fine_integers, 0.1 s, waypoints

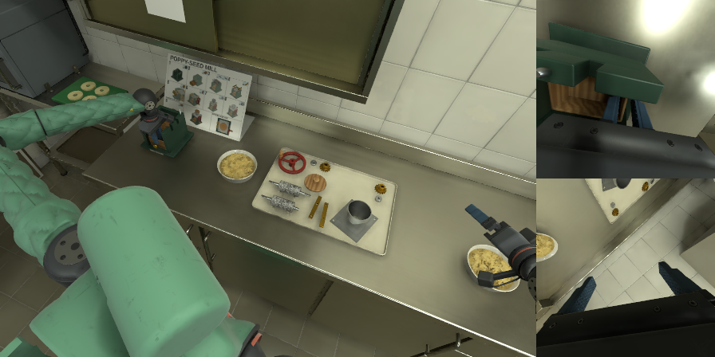R 604 -491 415, 80 34 -50, -6 87 49, 110. L 615 652 68, 1 0 -100, -99 -14 -1, 20. Base. Camera 35 -197 999, 55 28 -79, 51 -86 5
60408,-49104,41470,2129,21411,5961,11000,61479,65210,6801,-23688,20499,-56,2015,0,0,0

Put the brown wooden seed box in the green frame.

60408,-49093,41469,2155,21460,6004,11000,61479,65210,7001,-23706,20392,-21,2016,43,-26,-5
